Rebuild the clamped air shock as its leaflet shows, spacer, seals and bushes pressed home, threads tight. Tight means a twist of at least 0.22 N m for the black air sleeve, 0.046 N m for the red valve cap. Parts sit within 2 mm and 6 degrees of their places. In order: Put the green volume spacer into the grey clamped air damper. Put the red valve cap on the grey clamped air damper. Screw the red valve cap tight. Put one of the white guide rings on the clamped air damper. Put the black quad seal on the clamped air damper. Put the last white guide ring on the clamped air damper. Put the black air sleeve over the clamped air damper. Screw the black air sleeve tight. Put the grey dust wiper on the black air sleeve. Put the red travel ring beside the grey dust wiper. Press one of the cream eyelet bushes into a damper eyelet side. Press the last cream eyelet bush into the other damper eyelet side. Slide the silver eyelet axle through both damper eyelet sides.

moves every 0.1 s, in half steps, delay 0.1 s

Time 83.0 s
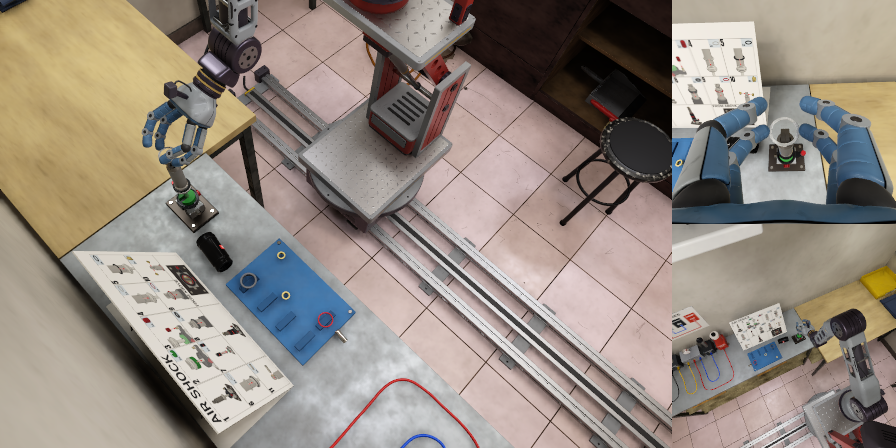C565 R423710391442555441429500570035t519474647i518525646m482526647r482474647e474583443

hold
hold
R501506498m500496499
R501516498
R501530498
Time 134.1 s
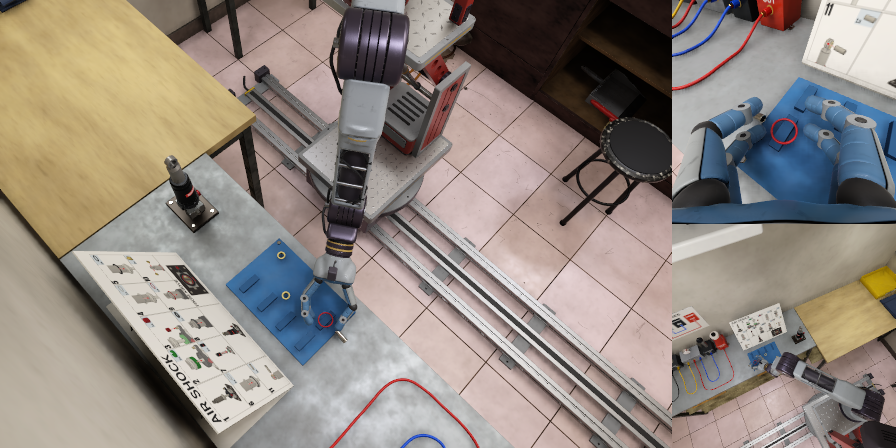C565 R507767321484555418402501519047t518469647i518532647m482532646r482469646e519641396

hold
R500502500t500502500i500498500m500499500r500501500
Rt500505500i500495500m500495500r500505500
Rt500505500i500495500
Rt500505500i500494500m500495500r500505500
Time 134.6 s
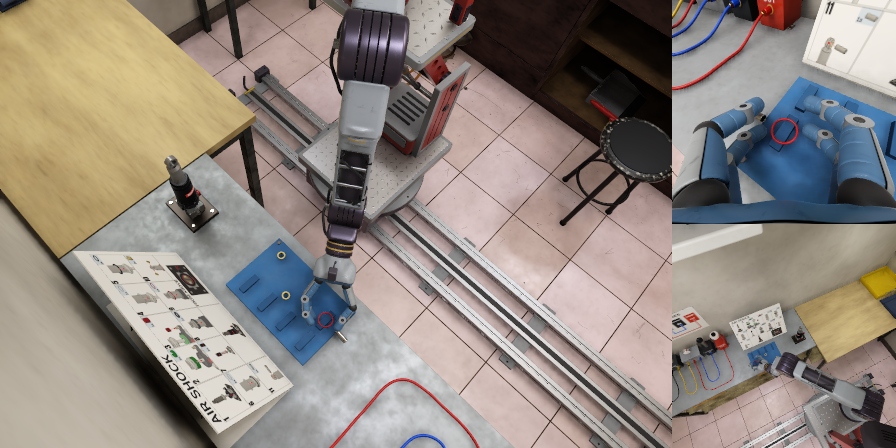C565 R508768321484555418402501519041t518472647i518529647m482529646r482471646e519642396

Rt500504500i500495500m500495500r500505500
Rt500502499i500497499m500497499r500502499
Rt500502499i500497499m500497499r500503499
Rt500502500m500498500r500502500
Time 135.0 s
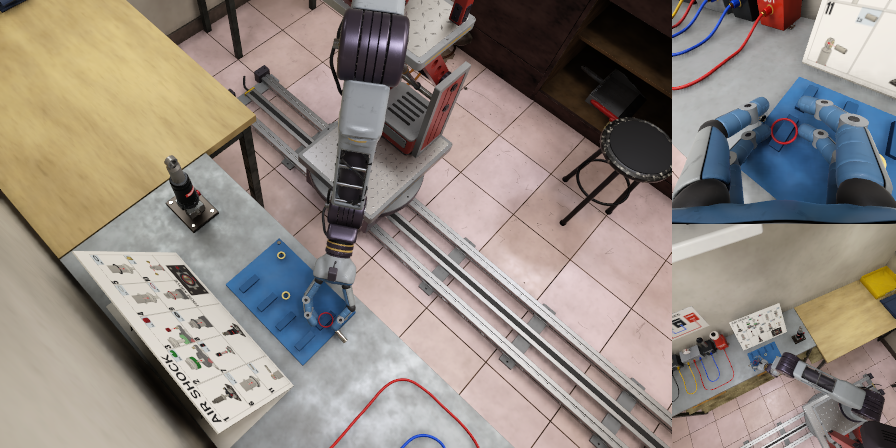C565 R508768321484554418402501519031t518476646i518523646m482525646r482476646e519642396

Ri500498500r500502500
Rt500501500
Rt500499500i500501500r500500501
hold
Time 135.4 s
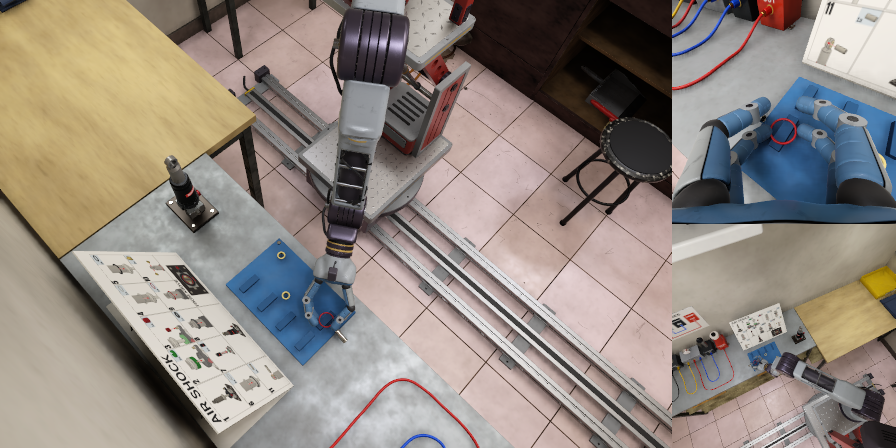C565 R508768321484554418402501519027t518478646i518522646m482524646r482477646e519642396

hold
R500484500
R500468500
R500452500
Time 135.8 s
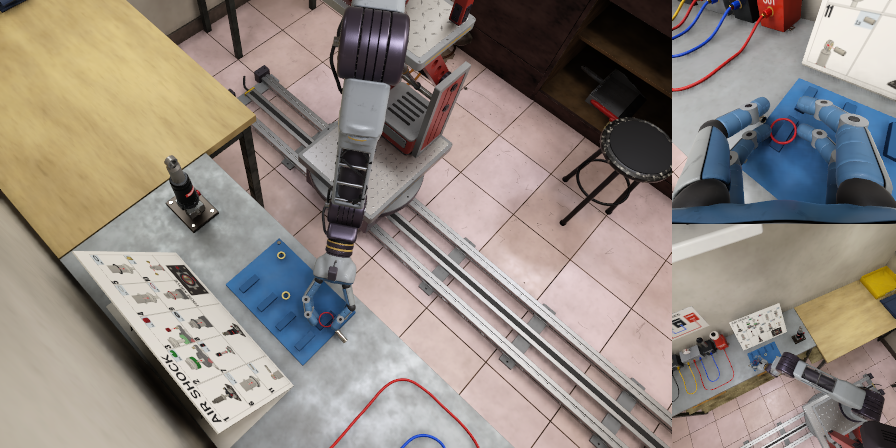C565 R508764321484554418402501519030t518477646i518523646m482524646r482476647e520639397

R500450500r500501499
R500466500
R500488500r500502499
hold
